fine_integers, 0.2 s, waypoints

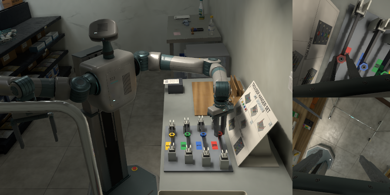R 220 -567 283, 0 0 -100, -54 -84 0, 128. L 664 170 92, 0 0 -100, -38 -92 0, 30. Base. Camera 1255 -946 974, -62 63 -47, 74 67 -8
22046,-56664,28331,30130,-8796,-9,12800,66360,17007,9155,-30795,6102,57,2955,0,0,0

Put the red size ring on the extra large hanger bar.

22043,-56646,28339,30116,-8791,-6,12800,66368,17025,8994,-30872,6120,60,4355,3,-17,-3
